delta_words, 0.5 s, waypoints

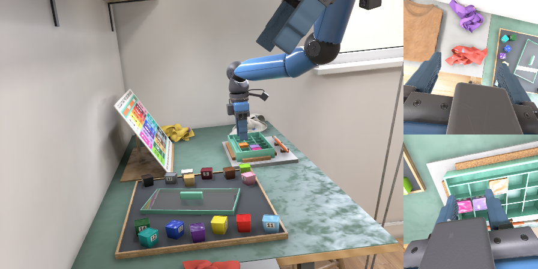R 110 357 1313, 0 100 1, -7 -1 100, 47. L 106 19 568, -64 77 -5, -7 0 100, 94. Camera 457, -2 25 97, 100 10 0

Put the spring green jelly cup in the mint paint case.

R left 14 down 16 near 151 tipaway 0 open 1 L right 0
